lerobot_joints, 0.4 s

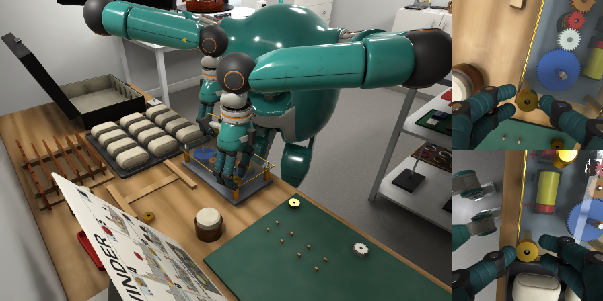R joints 128 59 -81 135 103 -81 116, 332 -74 878, 0 0 -100, 98 -22 0, 24, tips 0 -21 146, 12 20 147, -12 21 146. L joints 127 53 -87 100 -76 83 -117, 501 67 878, -1 0 -100, -99 17 1, 25, tips 0 21 146, 12 -20 147, -12 -21 147. Torso joints 359. Base. Camera 953 273 1291, -73 -37 -57, -45 89 -1
{"right_j1.pos": 128.0, "right_j2.pos": 58.5, "right_j3.pos": -80.9, "right_j4.pos": 135.2, "right_j5.pos": 103.4, "right_j6.pos": -80.7, "right_j7.pos": 116.3, "right_grip.pos": 19, "right_thumb_x.pos": 0.0, "right_thumb_y.pos": -20.9, "right_thumb_z.pos": 145.6, "right_index_x.pos": 11.5, "right_index_y.pos": 20.1, "right_index_z.pos": 146.6, "right_middle_x.pos": -11.5, "right_middle_y.pos": 20.7, "right_middle_z.pos": 146.3, "left_j1.pos": 127.3, "left_j2.pos": 53.1, "left_j3.pos": -86.8, "left_j4.pos": 99.9, "left_j5.pos": -76.0, "left_j6.pos": 83.1, "left_j7.pos": -116.9, "left_grip.pos": 20, "left_thumb_x.pos": 0.0, "left_thumb_y.pos": 21.2, "left_thumb_z.pos": 145.5, "left_index_x.pos": 11.5, "left_index_y.pos": -20.3, "left_index_z.pos": 146.8, "left_middle_x.pos": -11.5, "left_middle_y.pos": -20.7, "left_middle_z.pos": 146.7, "t1.pos": 359.0, "forward.pos": 0.0, "left.pos": 0.0, "turn_left.pos": 0.0}

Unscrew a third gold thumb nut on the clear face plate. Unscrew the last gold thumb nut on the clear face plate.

{"right_j1.pos": 129.1, "right_j2.pos": 58.7, "right_j3.pos": -82.5, "right_j4.pos": 135.2, "right_j5.pos": 103.4, "right_j6.pos": -79.5, "right_j7.pos": 140.4, "right_grip.pos": 14, "right_thumb_x.pos": 0.0, "right_thumb_y.pos": -20.9, "right_thumb_z.pos": 145.6, "right_index_x.pos": 11.5, "right_index_y.pos": 12.2, "right_index_z.pos": 146.6, "right_middle_x.pos": -11.5, "right_middle_y.pos": 14.2, "right_middle_z.pos": 146.3, "left_j1.pos": 126.5, "left_j2.pos": 53.1, "left_j3.pos": -86.0, "left_j4.pos": 100.0, "left_j5.pos": -76.6, "left_j6.pos": 83.5, "left_j7.pos": -141.2, "left_grip.pos": 12, "left_thumb_x.pos": 0.0, "left_thumb_y.pos": 20.2, "left_thumb_z.pos": 145.7, "left_index_x.pos": 11.5, "left_index_y.pos": -12.0, "left_index_z.pos": 146.8, "left_middle_x.pos": -11.5, "left_middle_y.pos": -13.2, "left_middle_z.pos": 147.0, "t1.pos": 358.5, "forward.pos": 0.0, "left.pos": 0.0, "turn_left.pos": 0.0}
